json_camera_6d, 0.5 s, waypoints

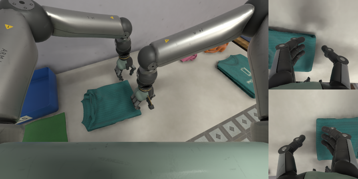R 47 68 604, 0 54 84, -93 31 -20, 46, tips 0 -33 145, 23 32 146, 0 32 147, -23 31 147. L -54 -95 708, 0 53 85, 93 -31 20, 48, tips 0 34 145, 23 -32 147, 0 -32 147, -23 -32 147. Base. Head 0 58. Camera 652, 0 -53 -85
{"right": {"position": [0.047, 0.068, 0.604], "rotation": [0.367, 0.783, -0.502, -0.930, 0.310, -0.197], "gripper": 0.046, "thumb": [0.000, -0.033, 0.145], "index": [0.023, 0.032, 0.146], "middle": [0.000, 0.032, 0.147], "ring": [-0.023, 0.031, 0.147]}, "left": {"position": [-0.054, -0.095, 0.708], "rotation": [-0.365, -0.789, 0.494, 0.931, -0.307, 0.198], "gripper": 0.048, "thumb": [0.000, 0.034, 0.145], "index": [0.023, -0.032, 0.147], "middle": [0.000, -0.032, 0.147], "ring": [-0.023, -0.032, 0.147]}, "base": [0.000, 0.000, 0.000], "head": [-0.002, 1.011]}

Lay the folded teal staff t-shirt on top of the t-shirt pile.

{"right": {"position": [0.023, 0.100, 0.632], "rotation": [0.343, 0.793, -0.503, -0.939, 0.289, -0.185], "gripper": 0.045, "thumb": [0.000, -0.032, 0.144], "index": [0.023, 0.031, 0.146], "middle": [0.000, 0.031, 0.147], "ring": [-0.023, 0.031, 0.147]}, "left": {"position": [-0.052, -0.072, 0.742], "rotation": [-0.341, -0.795, 0.502, 0.940, -0.285, 0.187], "gripper": 0.044, "thumb": [0.000, 0.032, 0.145], "index": [0.023, -0.030, 0.147], "middle": [0.000, -0.031, 0.147], "ring": [-0.023, -0.031, 0.147]}, "base": [0.000, 0.000, 0.000], "head": [-0.002, 1.010]}
